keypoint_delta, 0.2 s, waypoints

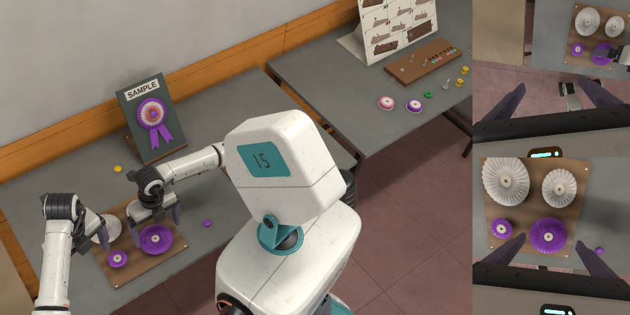R -173 1410 823, 1 100 0, 82 -1 57, 122. L -316 1213 608, 0 100 0, 61 0 79, 128. Base. Camera 2251, 3 79 62, 100 -4 0

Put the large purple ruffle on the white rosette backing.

R495510495498499499498501499 L500500500 B500500500
